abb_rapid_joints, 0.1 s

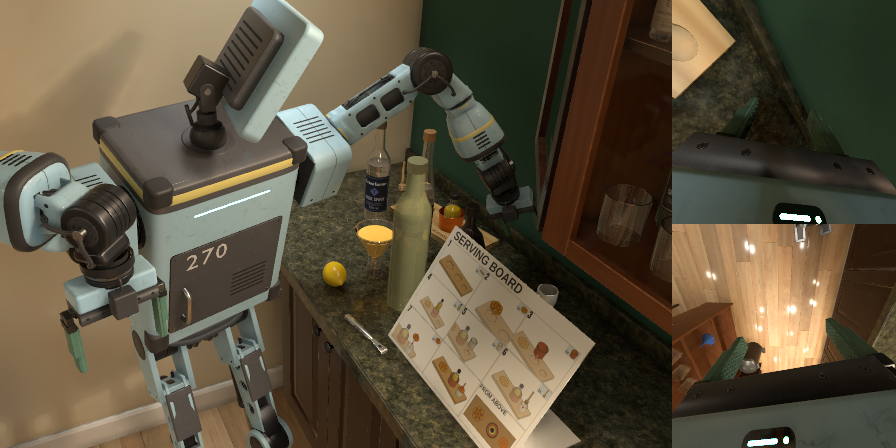R joints 3 132 27 111 132 -85 34, 366 -338 1241, 0 0 -100, 0 100 0, 110. L joints -9 132 -46 98 83 -14 -27, 294 758 992, 18 50 -85, 78 45 43, 69. Torso joints 490. Base. Camera 1114 -587 1891, -65 56 -52, 64 77 2
T_ROB_R: MoveAbsJ [3.5,132.0,26.9,111.3,132.4,-85.0,33.6], vmax, fine, tool0;
T_ROB_R: g_MoveTo 110.0;
T_ROB_L: MoveAbsJ [-9.4,131.9,-45.8,97.6,82.8,-13.9,-26.9], vmax, fine, tool0;
T_ROB_L: g_MoveTo 69.0;
Set_torso [489.6];
Set_base [0.0,0.0,0.0];

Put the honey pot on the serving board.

T_ROB_R: MoveAbsJ [3.0,132.1,26.9,111.2,132.4,-84.8,33.5], vmax, fine, tool0;
T_ROB_L: MoveAbsJ [-10.0,127.3,-42.0,93.3,92.4,-15.0,-48.1], vmax, fine, tool0;
T_ROB_L: g_MoveTo 72.0;
Set_torso [490.7];
Set_base [0.1,0.0,0.0];
